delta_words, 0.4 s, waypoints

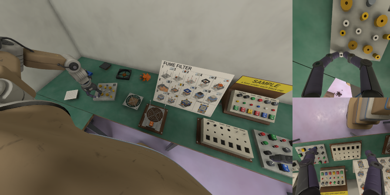R 441 331 -18, 0 100 0, -88 0 47, 126, tips 0 -74 146, 0 74 147. L -377 603 432, -1 100 7, 98 0 20, 8, tips 0 13 145, 0 -12 146. Base. Head 28 55. Camera 644, 0 82 57, 100 0 0

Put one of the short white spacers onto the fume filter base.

R right 0 tipaway 0i500500500 L right 57 up 38 near 12 cw 7 close 8t500490496i500514494
